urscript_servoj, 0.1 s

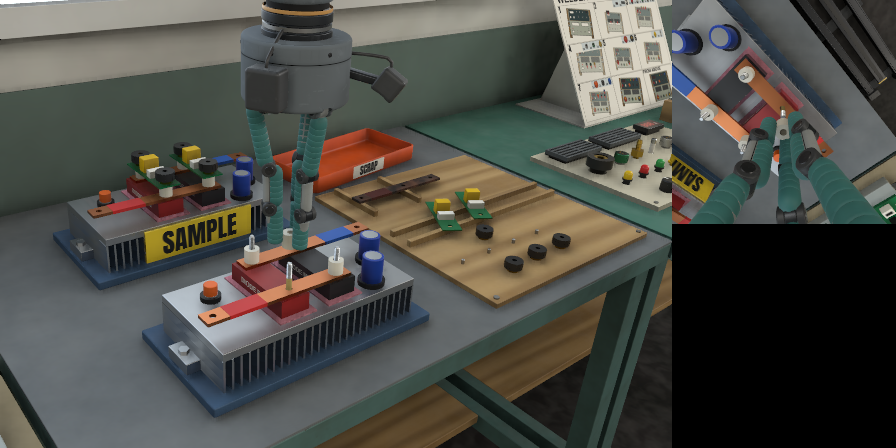R joints 22 32 36 92 -16 60 -70, 442 -383 157, 0 1 -100, 0 100 1, 15. Torso joints 803. Camera 829 139 494, -58 -68 -45, -78 63 6
servoj([0.3891, 0.5542, 0.6355, 1.6119, -0.2728, 1.0503, -1.2297])
rq_move(224)
set_torso([0.803])

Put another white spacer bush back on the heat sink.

servoj([0.3891, 0.5540, 0.6436, 1.6096, -0.2722, 1.0441, -1.2274])
rq_move(231)
